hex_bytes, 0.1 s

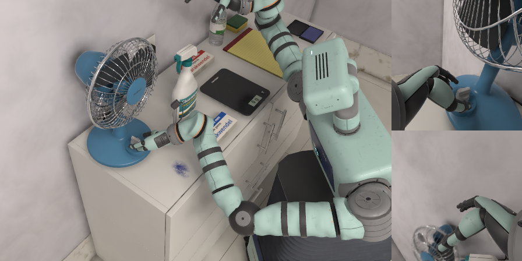R 54 567 963, -70 17 -69, -71 -22 67, 81, tips 13 -10 103, 18 89 104, 3 90 105. L -112 920 785, -62 61 50, 63 0 77, 32, tips 13 -9 105, 13 -70 106, 5 -37 62. Camera 982, 5 74 67, 100 -7 0

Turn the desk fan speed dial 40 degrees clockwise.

8008008008008008000008008008008008008008008008007FC7FE83A800800800A0580180E800800800800800800800
